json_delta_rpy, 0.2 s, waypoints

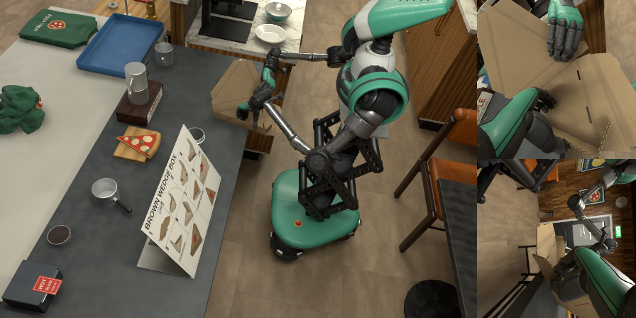R 418 -111 911, 54 47 -70, -47 86 21, 0, tips 15 36 122, 20 50 124, 5 49 123, -13 49 122, -28 51 109. L 439 50 903, -7 14 -99, -48 86 16, 73, tips 13 -2 124, 18 -93 124, 4 -87 125, -12 -85 122, -28 -87 109. Base. Camera 482 1262 2096, -1 -64 -77, -99 -11 10

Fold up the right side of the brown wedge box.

{"right": {"position": {"x": 0.3, "y": 0.1, "z": -0.8}, "rotation": {"roll": 0.0, "pitch": 0.2, "yaw": 0.0}, "thumb": {"thumb_x": 3.1, "thumb_y": 21.8, "thumb_z": -8.5}, "index": {"index_x": -1.0, "index_y": -14.0, "index_z": -6.0}, "middle": {"middle_x": 0.5, "middle_y": -5.7, "middle_z": -1.8}, "ring": {"ring_x": 0.0, "ring_y": -1.9, "ring_z": 0.0}, "little": {"little_x": 0.0, "little_y": -1.9, "little_z": 0.0}}, "left": {"position": {"x": -5.0, "y": 1.3, "z": -14.8}, "rotation": {"roll": 2.7, "pitch": 2.1, "yaw": -0.3}, "grip": 0.60, "thumb": {"thumb_x": 1.7, "thumb_y": -4.6, "thumb_z": -0.1}, "index": {"index_x": 3.3, "index_y": 3.2, "index_z": 1.1}, "middle": {"middle_x": -0.1, "middle_y": -0.3, "middle_z": 0.6}, "ring": {"ring_x": 0.0, "ring_y": 0.2, "ring_z": 0.0}, "little": {"little_x": -0.1, "little_y": 0.0, "little_z": 0.0}}}
